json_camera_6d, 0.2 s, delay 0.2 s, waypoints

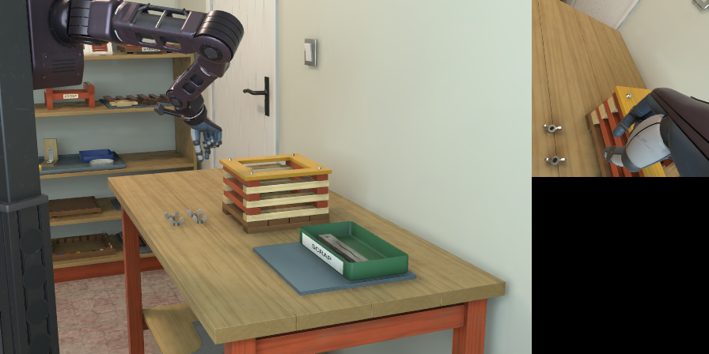R -159 -54 1844, 3 97 23, 47 -22 85, 6, tips 12 26 105, 13 52 105, 5 37 63, -8 34 55, -18 33 50. Base. Camera 544, -1 -97 -23
{"arm": {"position": [-0.159, -0.054, 1.844], "rotation": [-0.882, -0.085, 0.464, 0.471, -0.218, 0.855], "gripper": 0.006, "thumb": [0.012, 0.026, 0.105], "index": [0.013, 0.052, 0.105], "middle": [0.005, 0.037, 0.063], "ring": [-0.008, 0.034, 0.055], "little": [-0.018, 0.033, 0.050]}, "base": [0.000, 0.000, 0.000]}

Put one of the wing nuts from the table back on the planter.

{"arm": {"position": [-0.185, -0.012, 1.849], "rotation": [-0.964, -0.043, 0.263, 0.266, -0.227, 0.937], "gripper": 0.006, "thumb": [0.012, 0.026, 0.105], "index": [0.012, 0.052, 0.105], "middle": [0.005, 0.037, 0.062], "ring": [-0.009, 0.034, 0.055], "little": [-0.018, 0.033, 0.050]}, "base": [0.000, 0.000, 0.000]}
